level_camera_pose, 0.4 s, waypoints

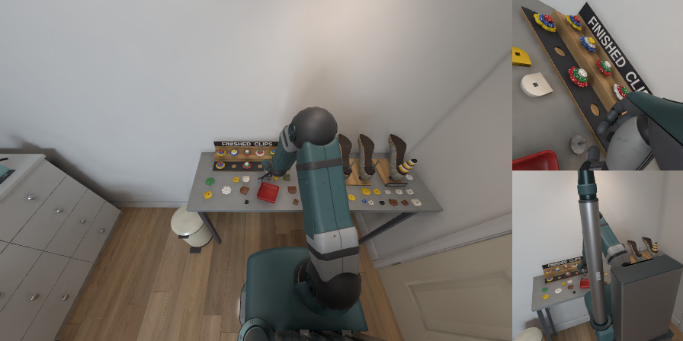R 61 768 570, 8 99 8, -31 -5 95, 11, tips 17 28 106, 17 66 108, 6 44 74. Base. Camera 802, 0 79 61, 100 0 0
R515692392508599508469495595011t500500500i500500500m500500500 B500500500

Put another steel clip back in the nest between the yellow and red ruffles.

R514698392501600506477495597005t500505498i500494498m500500496
